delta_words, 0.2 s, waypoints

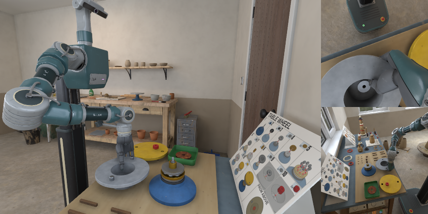R -156 361 607, 17 73 -66, -20 68 70, 12, tips 16 35 122, 21 61 124, 3 63 125, -12 59 122, -27 60 109. Base. Camera 400, 0 17 99, 100 -1 0

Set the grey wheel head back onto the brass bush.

R up 7 near 1 tipnear 2 tipright 1 close 12t506543475i499476489m502482492r500501500l500499500
